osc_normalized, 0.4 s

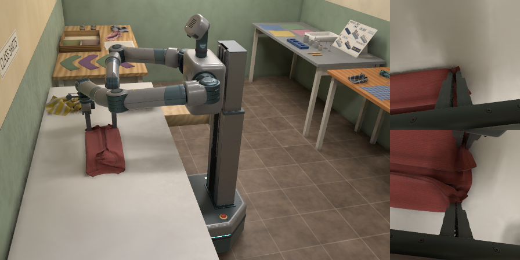R 522 -92 796, 2 0 -100, 3 -100 0, 3. L 662 -85 797, -1 0 -100, 3 -100 0, 7. Base. Camera 555 1784 1805, -23 -84 -49, -97 24 4

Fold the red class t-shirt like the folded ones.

[0.000, 0.022, -0.006, 0.000, 0.000, 0.000, 0.93, -0.002, 0.020, 0.006, 0.000, 0.000, 0.000, 0.90, 0.000, 0.000, 0.000]
